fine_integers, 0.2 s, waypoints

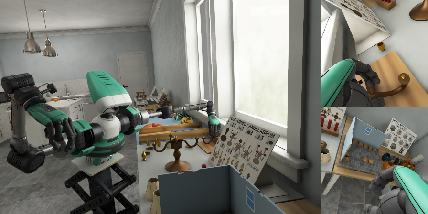R 465 -503 350, -1 1 -100, 96 27 -1, 27, tips 15 26 124, 24 68 126, 7 68 126, -10 40 67, -21 39 59. L 553 545 83, -11 -9 -99, -68 73 1, 26, tips 15 -26 124, 24 -67 125, 6 -67 126, -10 -40 66, -21 -39 60. Base. Camera 1044 -833 538, -54 83 -16, 84 54 -8
46485,-50308,35024,-18926,-24962,6,2665,1475,2606,12440,2417,6769,12565,686,6772,12566,-978,4036,6659,-2129,3908,5922,55346,54547,8274,11022,-27965,718,2634,1499,-2592,12431,2363,-6709,12535,611,-6743,12554,-1005,-4028,6648,-2135,-3857,6031,0,0,0

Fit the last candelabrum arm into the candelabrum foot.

46492,-50323,35015,-18923,-24963,3,2653,1485,2602,12441,2414,6774,12563,683,6835,12564,-985,4041,6638,-2114,3906,5919,55385,54535,8336,11049,-27976,709,2686,1510,-2564,12430,2366,-6772,12547,609,-6749,12551,-991,-3994,6638,-2108,-3858,6013,19,1,2
